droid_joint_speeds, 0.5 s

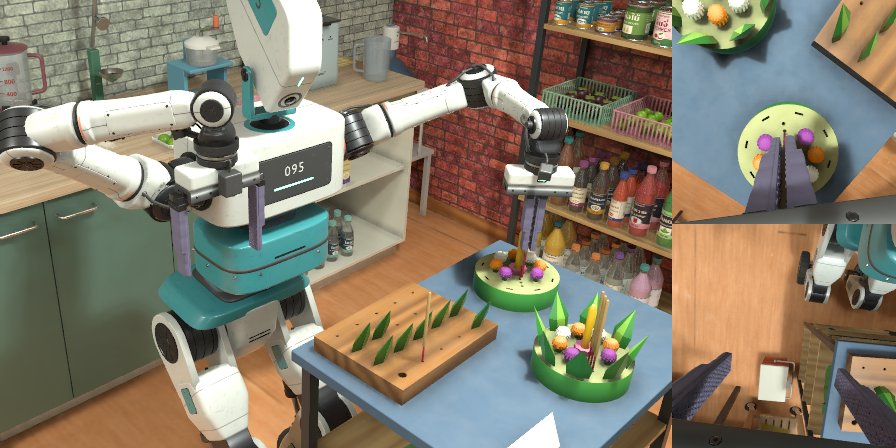R joints -12 124 49 116 -44 100 -131, 303 -277 1107, 0 0 -100, 0 100 0, 128. L joints 128 57 -120 91 -70 92 -13, 472 357 983, 1 -1 -100, -67 -74 0, 5. Torso joints 293. Base. Camera 1262 -897 1752, -66 60 -46, 66 75 3

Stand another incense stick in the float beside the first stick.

[0.00, 0.00, 0.00, 0.00, 0.00, 0.00, 0.00, 0.00, -0.08, 0.03, -0.02, 0.05, -0.05, -0.09, 0.02, 1.00, 0.000, 0.000, 0.000, 0.000]
